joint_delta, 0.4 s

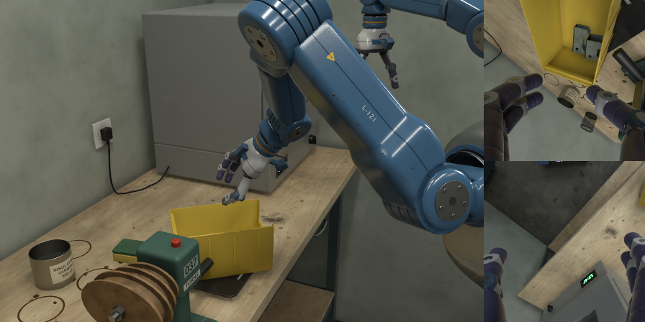R joints 135 -19 35 13 -98 -73, 631 -32 415, -1 0 -100, 2 100 0, 126, tips 0 -75 146, 12 74 147, -12 74 147. L joints 167 36 131 -108 -48 66, 517 403 250, 49 42 -77, -87 22 -44, 48, tips 0 33 146, 12 -32 147, -12 -32 147. Torso joints 831. Camera -410 681 701, 88 -30 -37, -33 -94 -2

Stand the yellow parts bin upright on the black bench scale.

L496501499496500503501t500500500i500501500m500500500
